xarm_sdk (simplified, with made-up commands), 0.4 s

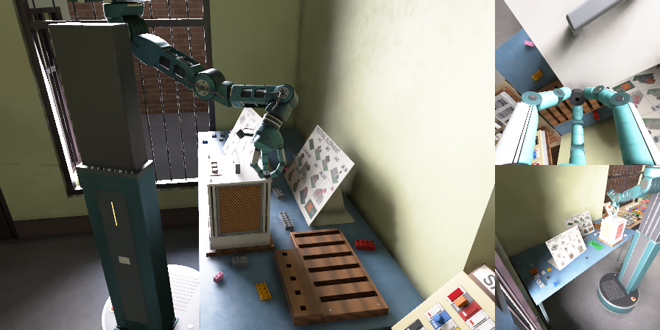R -64 -522 1060, 0 0 -100, 80 -60 0, 24, tips 0 -21 152, 17 10 152, -18 10 152. Base. Camera -1011 -713 1565, 86 23 -44, 26 -97 -1
arm.set_servo_cartesian([-63.7, -521.8, 1060.1, 179.8, 0.1, 53.4])
arm.set_gripper_position(137)
arm.move_thumb(0.0, -20.7, 151.9)
arm.move_index(17.0, 9.8, 151.8)
arm.move_middle(-17.6, 10.2, 151.6)
base.move(0.0, 0.0, 0.0)

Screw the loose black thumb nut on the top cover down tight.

arm.set_servo_cartesian([-63.4, -522.3, 1059.6, 179.8, 0.1, 84.5])
arm.set_gripper_position(159)
arm.move_thumb(0.0, -22.7, 151.9)
arm.move_index(18.9, 11.3, 150.9)
arm.move_middle(-19.2, 11.5, 150.6)
